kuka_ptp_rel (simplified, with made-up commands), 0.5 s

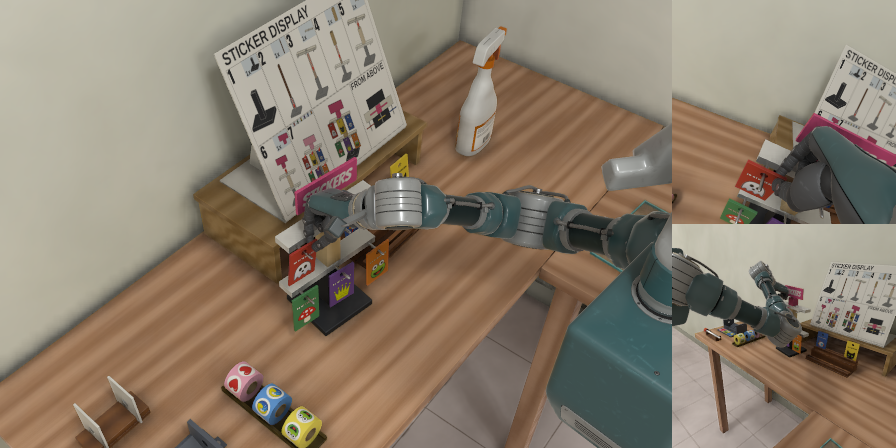R joints 57 12 -55 106 16 -95 69, 584 84 263, 22 20 -95, 97 -10 20, 0, tips 15 39 124, 16 55 125, 7 44 69, -10 41 60, -21 41 55. Torso joints 814. Base. Camera -74 661 1209, 50 -48 -72, -70 -72 -1

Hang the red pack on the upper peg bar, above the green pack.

PTP_REL {A1 0.00, A2 0.61, A3 -0.36, A4 0.12, A5 0.66, A6 1.29, A7 -1.73}
SET_thumb({thumb_x -0.1, thumb_y -6.2, thumb_z 0.7})
SET_index({index_x -0.7, index_y 6.2, index_z 0.7})
